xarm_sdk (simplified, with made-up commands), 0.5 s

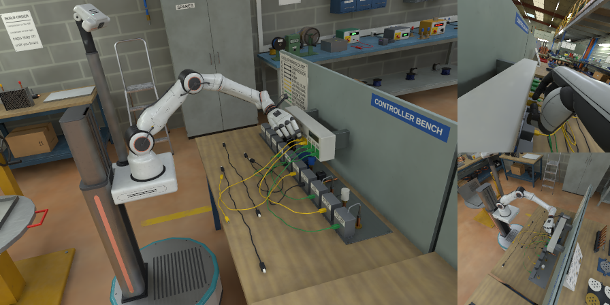R 812 -69 202, 40 -38 -84, -10 -92 37, 2, tips 22 51 153, 25 84 157, 9 64 88, -15 62 79, -31 59 72. Base. Camera 238 -1368 912, 15 87 -47, 97 -22 -11
arm.set_servo_cartesian([812.1, -69.4, 202.1, 156.1, -23.9, 3.7])
arm.set_gripper_position(12)
arm.move_thumb(22.1, 50.9, 153.1)
arm.move_index(25.4, 83.7, 157.1)
arm.move_middle(9.2, 64.5, 88.3)
arm.move_ring(-14.7, 61.6, 79.0)
arm.move_little(-31.5, 59.0, 72.2)
base.move(0.0, 0.0, 0.0)

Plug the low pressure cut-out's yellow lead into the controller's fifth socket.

arm.set_servo_cartesian([748.9, -54.3, 232.0, 156.3, -23.3, 3.2])
arm.set_gripper_position(71)
arm.move_thumb(24.4, 43.6, 154.2)
arm.move_index(24.4, 89.7, 156.1)
arm.move_middle(9.2, 63.4, 101.9)
arm.move_ring(-14.5, 59.8, 88.0)
arm.move_little(-30.2, 56.0, 78.7)
base.move(-0.1, 0.0, 0.0)
